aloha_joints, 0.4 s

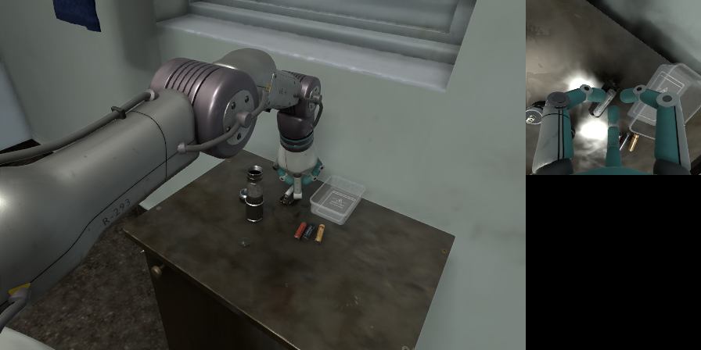R joints 11 76 37 52 95, 621 -107 625, 24 -5 -97, -27 -96 -2, 20, tips 0 -18 112, 14 8 111, -14 8 110. Torso joints 416. Camera 58 -216 1060, 77 26 -58, 33 -94 2
[0.190, 1.330, 0.652, 0.910, 1.656, 0.17, 0.000, -0.018, 0.112, 0.014, 0.008, 0.111, -0.014, 0.008, 0.110, 0.416]

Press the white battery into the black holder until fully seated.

[0.184, 1.323, 0.619, 0.983, 1.688, 0.09, 0.000, -0.012, 0.112, 0.010, 0.006, 0.111, -0.011, 0.006, 0.111, 0.416]
